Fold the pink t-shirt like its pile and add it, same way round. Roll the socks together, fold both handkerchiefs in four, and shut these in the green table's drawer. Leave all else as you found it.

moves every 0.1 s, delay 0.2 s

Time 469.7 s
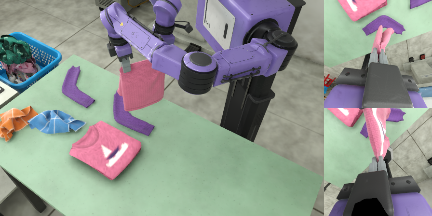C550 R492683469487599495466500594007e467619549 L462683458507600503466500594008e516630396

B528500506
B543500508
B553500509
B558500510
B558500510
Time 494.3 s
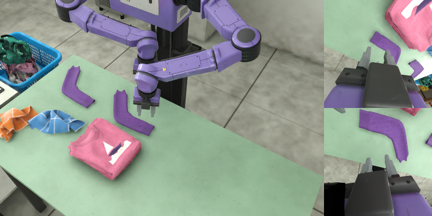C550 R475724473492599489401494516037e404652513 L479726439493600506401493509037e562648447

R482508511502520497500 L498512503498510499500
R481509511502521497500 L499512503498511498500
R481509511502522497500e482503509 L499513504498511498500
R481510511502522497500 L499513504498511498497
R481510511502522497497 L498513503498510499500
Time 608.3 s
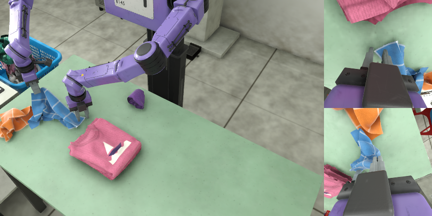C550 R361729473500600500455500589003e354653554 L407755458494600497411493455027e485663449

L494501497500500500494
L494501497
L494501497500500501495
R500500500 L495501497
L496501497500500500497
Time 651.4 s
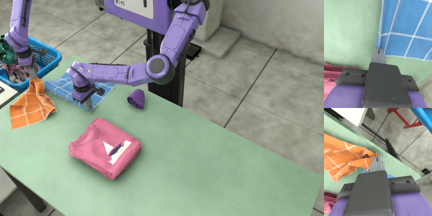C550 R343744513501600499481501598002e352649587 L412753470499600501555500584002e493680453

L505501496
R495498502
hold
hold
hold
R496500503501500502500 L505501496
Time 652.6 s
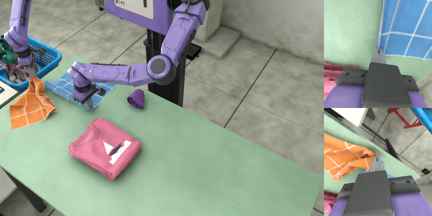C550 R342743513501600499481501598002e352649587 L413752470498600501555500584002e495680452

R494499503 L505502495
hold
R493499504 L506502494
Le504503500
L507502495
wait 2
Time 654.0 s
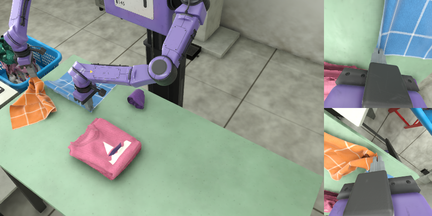C550 R342743513502600499477502597002e352649587 L413752469498600502555500584002e495681452

R491499499502485503500e500503498
R491498499502485502500 L506502495
R490498500501485502500
R490498500501486503500
R490499500501487503500
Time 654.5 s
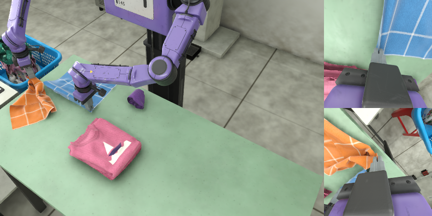C550 R341743511502600499456502590002e352650586 L413752469498600502555500584002e496681452

R491498500501489503500
R491498501501492503500
R492498503501495503500
R493499504502499503500
R494498506502503503500 L507503494
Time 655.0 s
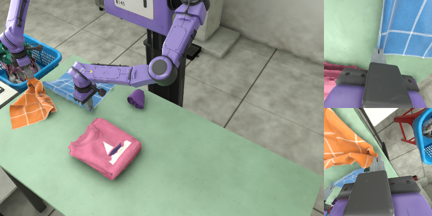C550 R340742510502600498443503582002e352650585 L413752469498600502555500584002e496681452

R495498507502508503500
R495498508502513502500
R496498510502517502500
R496498511502520502500
R496498512502522503500
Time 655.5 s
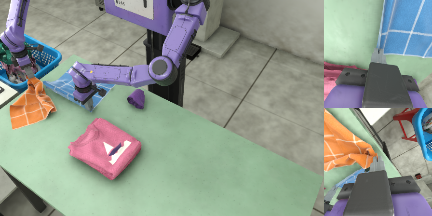C550 R340742511502600499454502589002e352649586 L413752469497600502555500584002e496681452

R497499511502523503500
R497499511502523503500 L507503494
R497499511502523503500
R496498511501521503500
R496498510501518503500
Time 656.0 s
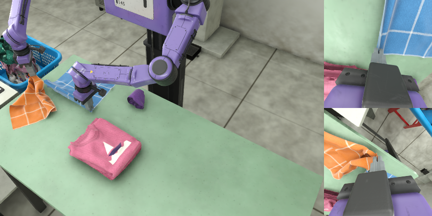C550 R342741514502600499487501599002e352648589 L414752469497600502555500584002e496681452

R495498509502514502500
R495499507502510502500 L507503493
L507503493
R493500504502502503500
R492500504502498503500
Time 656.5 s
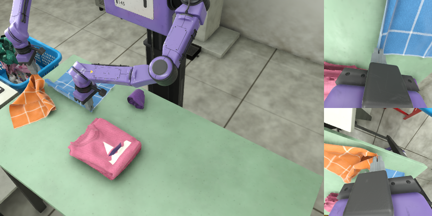C550 R343741516502600498506502600002e353647591 L414752469497600502555500584002e496681452

R492500503502496503500
R492500503501494503500
R491501502501494503500e501505501
R491501502502493503500e500503499 L507503493
R491501502502492503500e500503498
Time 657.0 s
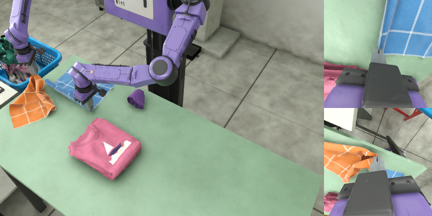C550 R343741515502600498499502600002e353648590 L414752469497600502555500584002e496680451

R490500501502491503500
R490500501501491503500
R490500501501492503500
R491500502501493503500
R492500503502495503500
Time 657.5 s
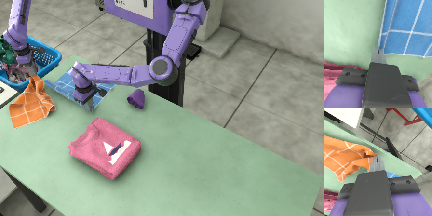C550 R342742514502600498486502599002e353649589 L414752469497600502555500584002e496680452

hold
hold
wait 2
R494501504502503503500 L505503495
R496502504502505503500 L503503496
R498504504501508503500 L500503498
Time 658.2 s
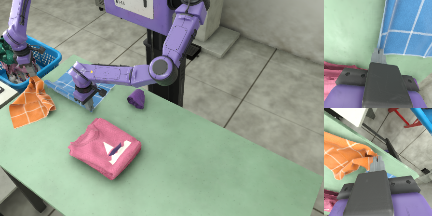C550 R342742514502600499481502598002e352649588 L414752469497600502555500584002e496680452

R500504504501510503500 L497502500
R502506503501512502500 L495502502
R505506502501513501500 L493501503
R507507501501513501500 L492501504
R508507501501513501500 L491500505e491502508
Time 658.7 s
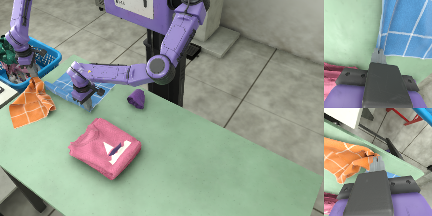C550 R343744514501600499495501600002e352649588 L412752470499600501555500584002e492680453

R508506500500512501500 L491500506
R508506500500512500500 L491500507
R507505499500510500500 L492500505
R506504499500508500500 L493499504
R504502499
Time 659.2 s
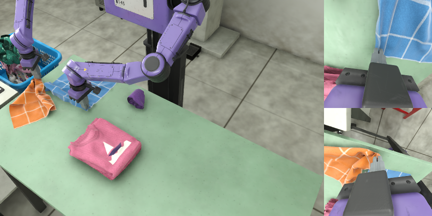C550 R346747514500600500514500599002e352650587 L408753472500600500555500584002e488680457

R503501500500502500500
L500500501
hold
hold
hold
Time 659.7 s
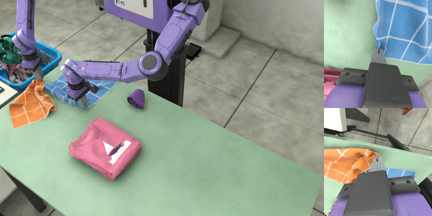C550 R348748514500600500519500598002e352650586 L406752473500600500555500584002e487680457

R500497499500499500500 L500500499
R500494498500498500500
R500490496500497500500 L501500498
R501489495500497500500 L501500498
R501487494500496500500 L502500497
R502486494500496500500 L501500497
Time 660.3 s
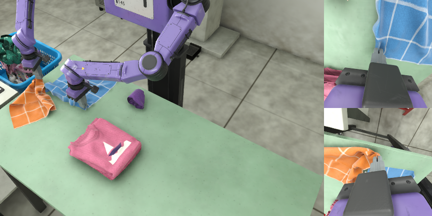C550 R348746513500600500517500599002e352649586 L406753473500600500555500584002e487680457

R501485494500496500500 L501500497
R502485494500496500500 L501500498
R501487494500495500500 L501500498
R501487494500496500500 L501500498
R501489495500496500500 L501500498
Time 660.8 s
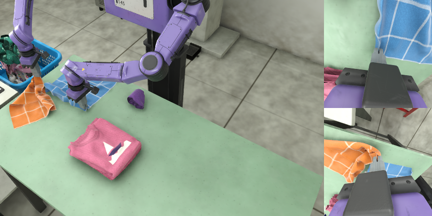C550 R348739511499600500510500599002e352648586 L407753472500600500555500584002e488679457

R501491496
R501495498500498500500 L501500499
hold
hold
hold
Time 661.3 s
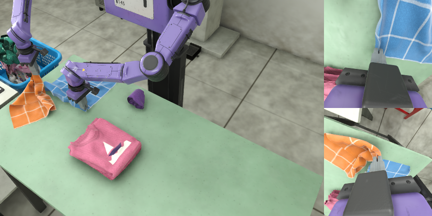C550 R349736509499600500506500600002e352647586 L407753471500600500555500584002e488679456

R500500498 L500502500
R501500497 L501504499
R501500495 L501506499
R502501495e500505497 L502505498500500500510
R502501494e500506496 L501504498500500500505
R501501494e500504496 L500502498
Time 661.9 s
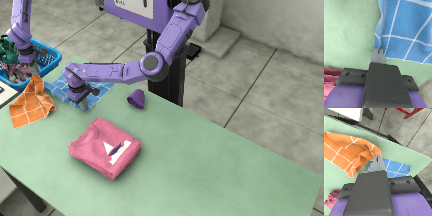C550 R349736507500600500505500600002e352647585 L407754471500600500555500584012e488680456

R500501495e499500494 L499501498500500500507e500503502
R500501496e499499493 L498500496500500500514
R500502496e499500495 L497500496
R500501496e500502497 L497500495500500500506
R499502497e500502497 L497500495
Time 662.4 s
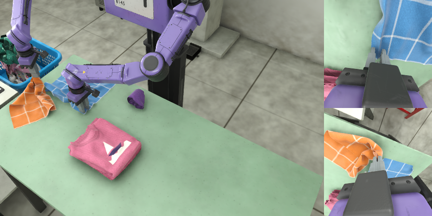C550 R349736505499600500505500600002e351648582 L407755469500600500555500584018e488681457

R499502498 L497500495500500500507
R499503498 L498500496
R500503497 L498500497
R499503497 L499497498
R499502498 L500493499
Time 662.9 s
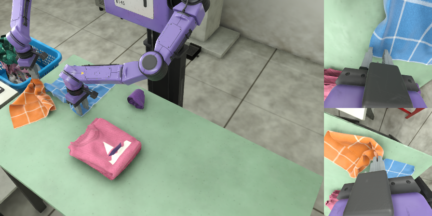C550 R349737504500600500505500600002e351649581 L406755468500600501555499584031e487680458

R499502499 L501487499
R500502499 L502482500500500500503
R500502499 L502480501e504495493
L502482501
R500501499 L501488500500500500500
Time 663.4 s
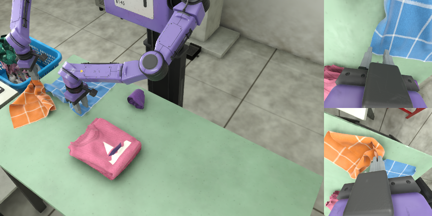C550 R349738503500600500506500600002e351649580 L406749467500600500555500584034e488678455

hold
hold
hold
R501504504 L502497502
R503509508500501500500 L503493503
R504514512 L505489504
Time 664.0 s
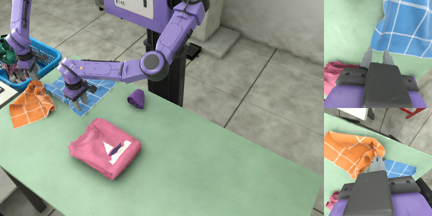C550 R348739503500600500505500600002e351649580 L406746467500600500555500584034e488677454

R505516513500502500500 L506488505
R505517514 L507487507
R505518515500502500500 L507488508e505498495
R505516514 L507490509e505499496
R505514513500501500500 L507492509e505501497
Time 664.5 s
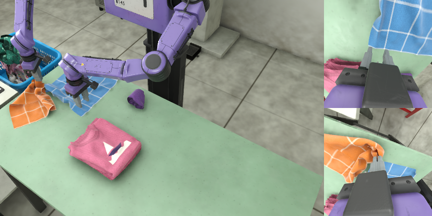C550 R350745508500600500507500600002e352651583 L408741470500600500555500584034e490675451

R504511511500501500500 L507496509
R503508509500501500510 L507498510
R501504505500501500507 L508500512
R501502503500500500504 L508500513
L509500514501500501500
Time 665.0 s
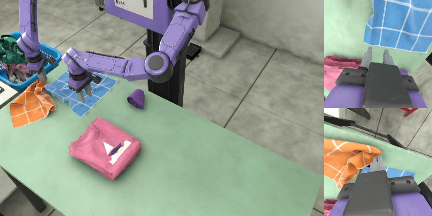C550 R352751514500600500509500600010e352652585 L412738474500600500555500584034e492675450

R501500501500500500507 L510500514e508504499
R501499501 L511500515501500501500e508505499
L510500516501500501500e507504499
R501494502 L511500517501500502500e507504498
R501488503500501500505 L511500517e508503498
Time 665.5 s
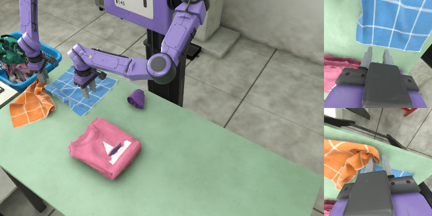C550 R352751514500600500509500600024e352652585 L416738480498600501555500584034e495676449

R501480503500502500500 L512500518501500502500e507504499
R502475504500504500500 L512499518e507503499
R503475505500504500500 L512500518502500501500e507504499
R504478506500505500500 L512500518502500501500e507504499
R506485507500506500500 L512500518502500502500e507504500
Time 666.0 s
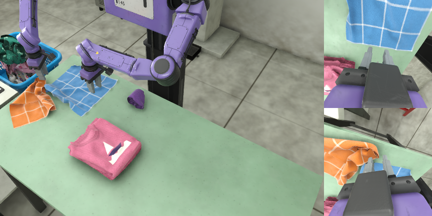C550 R353744516499600500512500599029e353649590 L421738488495600502555501584034e499678448

R510490509500507500503 L511500518e506504500
R516494513501509500500 L511500518501500502500e506504500
R522496517501510500500 L511500518501500502500e505504500
R527496520500512500500 L511500517501500502500e506504500
R532497523500513499500 L511500517502500502500e505504501
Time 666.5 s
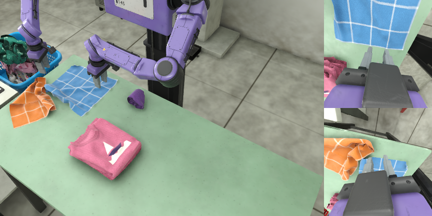C550 R357738520499600500523500597032e354647596 L426739496493600505555500584034e501680448

R534497524500513499500 L511500516e505504501
R535497524500513500500 L510499515501500501500
R534497523500513500500 L509500513501500501500
R533498523501512500500 L508500513501500502500
R530499521501511500500 L508500511
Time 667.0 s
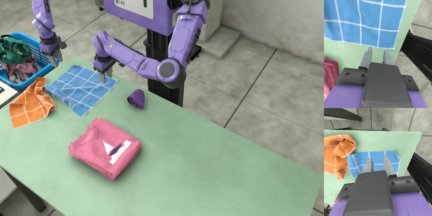C550 R372737530499600499542501591032e358646606 L431738503490599506555500584034e503681449

R526500517500509500500 L507499510501500501500
R517500510500506499500 L504500506
hold
hold
L500500500
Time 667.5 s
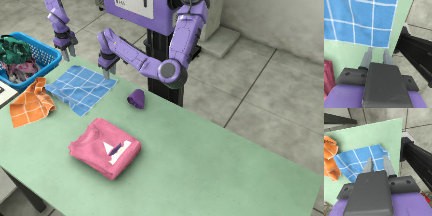C550 R383736537499600500555500584032e360645610 L434738508488599508555500584034e504682449

hold
R500500501500500500504 L501500501
R501505503 L501505503499500499500e498505504
R503511505 L501510505498500497500e494506507
R504517507500500500503 L501515508497500495500e489507510
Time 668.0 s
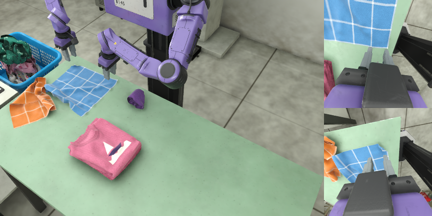C550 R383736538500600500555500584036e360645610 L434738508488599508555500584034e504682449

R504520508500500500505 L501517509497500495500
R504522508 L502519510496500495500
R505522508500500500503 L502520509496500495500
R505521506 L502519507497500495500
R503520505 L501518506498500496497e493508510
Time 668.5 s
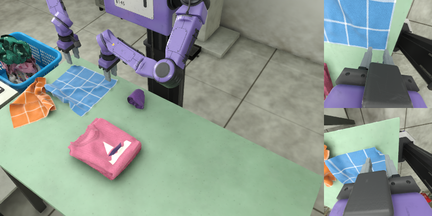C550 R385745541500600500555500584044e359647608 L434746512495600503555500584034e498685454

R502518503 L501515503499500498497e498508508
R501515501 L501513501
R500512500 L500510500
R500510500 L500508500
R500506500 L500505500
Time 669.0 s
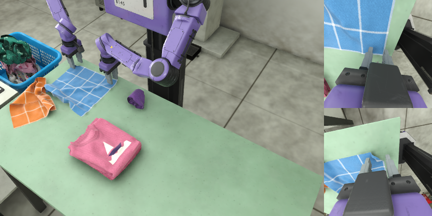C550 R386753542500600500555500584044e358649604 L435753513500600500555500584031e497687457

hold
hold
L500500500
hold
R500500500500500500494 L500500500500500500496
R499500499 L499500499
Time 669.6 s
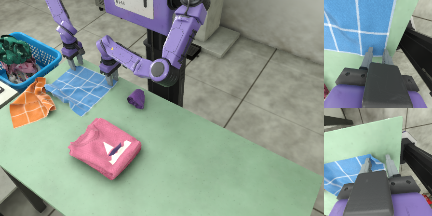C550 R386755542500600500555500584044e357650603 L435755513500600500555500584031e497688457

R498501497500500500494 L499500498500500500493
R497501496 L498500497
R497501495500500500492 L498500497500500500496
R497501495 L498500497
R496501495500500500494 L498500497500500500495
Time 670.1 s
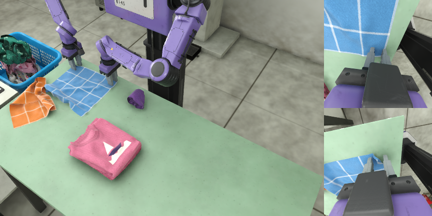C550 R385755541500600500555500584023e357650602 L434755513500600500555500584018e497687457

R496501495 L498500497
R497501495500500500494 L498500496500500500496
R497501495 L498500497
R497501496500500500496 L498500497500500500497
R497501497 L498500498
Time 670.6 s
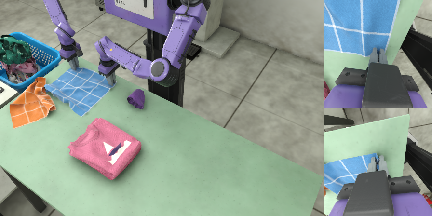C550 R384755539500600500555500584011e356650601 L433755511500600500555500584008e497687457

R498501497 L499500498500500500507
L499500499
hold
hold
R500501500500500500495 L500500500500500500495
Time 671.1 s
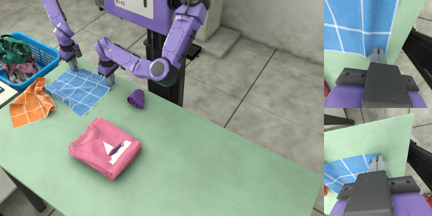C550 R383755538500600500555500584005e356650600 L433755510500600500555500584004e496687457

hold
hold
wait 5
R500499501 L500498500e502502501
R500496501 L500495500
R501494502 L500493500
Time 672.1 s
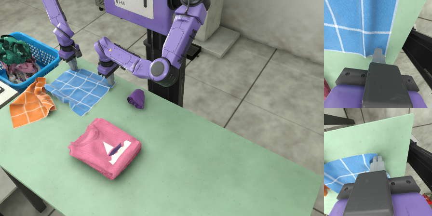C550 R383755538500600500555500584002e356650600 L433755511500600500555500584000e497687457

R502492503 L501493500
R503493505 L501494501501500500500
R504495505501500499500 L502495502
R504497507503500499500 L502496504503500500500
R506497508504500498500 L503497505505500500500
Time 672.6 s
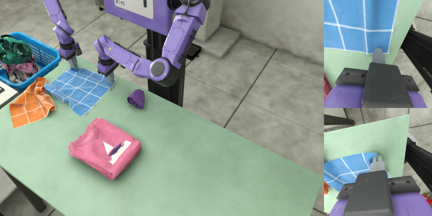C550 R384752539500600500555500584002e357649603 L433752511500600501555500584000e497686456

R507497510505500497500 L504498507507500500500
R507498511505500496500 L505498508508501500500
R507498512506500496500 L506497509508501500500e512506499
R507498513506500496500 L506498508509501500500
R507498512507500496500 L506498508509500500500
